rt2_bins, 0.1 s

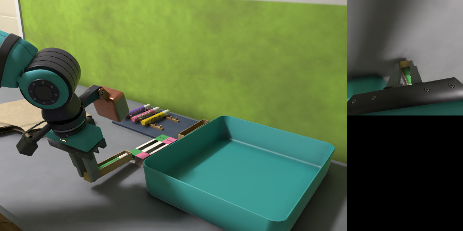R 388 -268 823, 28 2 -96, -8 100 0, 21. Camera 3 -763 1197, 75 55 -37, 60 -80 2

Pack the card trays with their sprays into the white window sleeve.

0 128 128 128 128 128 128 211
